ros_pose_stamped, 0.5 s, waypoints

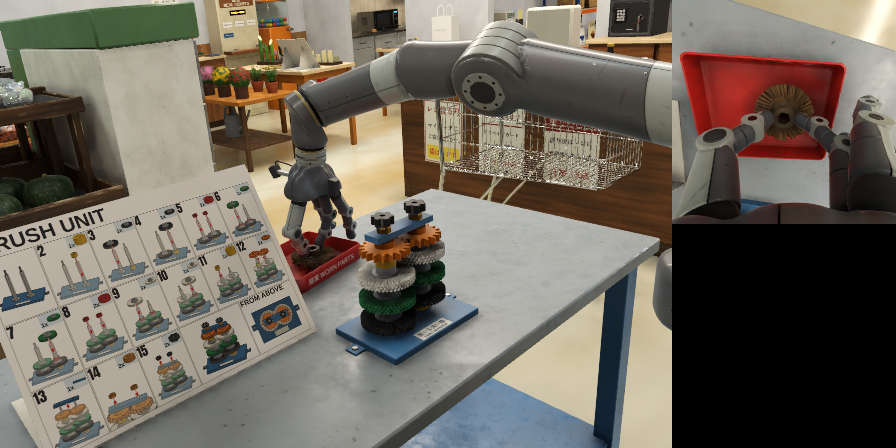R 794 301 848, 11 4 -99, 39 -92 0, 27, tips 0 -26 175, 30 103 173, 0 24 177, -30 94 176. Base. Camera -225 771 1306, 83 -43 -35, -49 -87 -9
pose: {position: {x: 0.7937, y: 0.3011, z: 0.8481}, orientation: {x: -0.978, y: -0.198, z: -0.059, w: 0.010}}
gripper: {position: 0.0267}
thumb: {thumb_x: 0.0000, thumb_y: -0.0264, thumb_z: 0.1754}
index: {index_x: 0.0303, index_y: 0.1031, index_z: 0.1733}
middle: {middle_x: 0.0000, middle_y: 0.0236, middle_z: 0.1772}
ring: {ring_x: -0.0303, ring_y: 0.0944, ring_z: 0.1759}
base: {forward: 0.0000, left: 0.0000, turn_left: 0.000}

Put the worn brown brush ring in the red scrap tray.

pose: {position: {x: 0.7938, y: 0.3013, z: 0.8409}, orientation: {x: -0.978, y: -0.198, z: -0.060, w: 0.011}}
gripper: {position: 0.0120}
thumb: {thumb_x: 0.0000, thumb_y: -0.0251, thumb_z: 0.1747}
index: {index_x: 0.0303, index_y: 0.1051, index_z: 0.1728}
middle: {middle_x: 0.0000, middle_y: 0.0209, middle_z: 0.1769}
ring: {ring_x: -0.0303, ring_y: 0.0945, ring_z: 0.1758}
base: {forward: -0.0001, left: 0.0000, turn_left: 0.000}
